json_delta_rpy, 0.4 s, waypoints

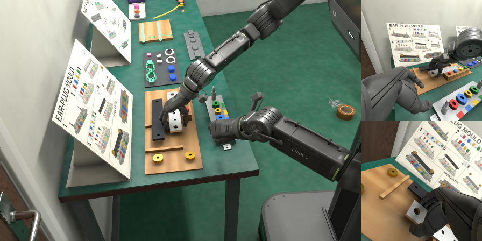R 559 -88 31, -1 12 -99, 100 7 0, 46, tips 12 10 105, 18 68 105, 3 69 105, -10 69 102, -23 70 92. L 419 32 114, -2 -65 -76, -100 2 1, 18, tips 12 -18 104, 13 -61 106, 5 -36 62, -9 -34 55, -18 -33 50. Base. Camera 494 777 812, 4 -75 -66, -100 1 -7

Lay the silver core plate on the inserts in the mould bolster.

{"right": {"position": {"x": 0.1, "y": -0.3, "z": -0.9}, "rotation": {"roll": 0.0, "pitch": 0.1, "yaw": 0.0}, "grip": 0.44, "thumb": {"thumb_x": 0.0, "thumb_y": 5.0, "thumb_z": 0.0}, "index": {"index_x": 0.0, "index_y": -5.0, "index_z": 0.0}, "middle": {"middle_x": 0.0, "middle_y": -5.0, "middle_z": 0.0}, "ring": {"ring_x": 0.0, "ring_y": -5.0, "ring_z": 0.0}, "little": {"little_x": 0.0, "little_y": -5.0, "little_z": 0.0}}, "left": {"position": {"x": 0.1, "y": -0.2, "z": 0.0}, "thumb": {"thumb_x": 0.1, "thumb_y": 0.6, "thumb_z": 0.0}, "index": {"index_x": 0.0, "index_y": 0.1, "index_z": 0.0}, "middle": {"middle_x": 0.0, "middle_y": -0.1, "middle_z": 0.2}, "ring": {"ring_x": 0.0, "ring_y": 0.0, "ring_z": -0.5}, "little": {"little_x": 0.3, "little_y": -0.1, "little_z": -0.5}}}
